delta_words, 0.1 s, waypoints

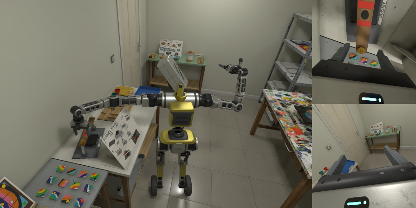R 641 604 1568, -36 9 93, 93 13 34, 110. L -514 942 1003, -1 100 2, 100 1 -7, 80. Base. Camera 1929, 2 55 83, 100 -3 0

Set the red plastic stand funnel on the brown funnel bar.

R right 0 L right 19 away 103 tipaway 3 ccw 7 tipleft 1 open 1 B500500500
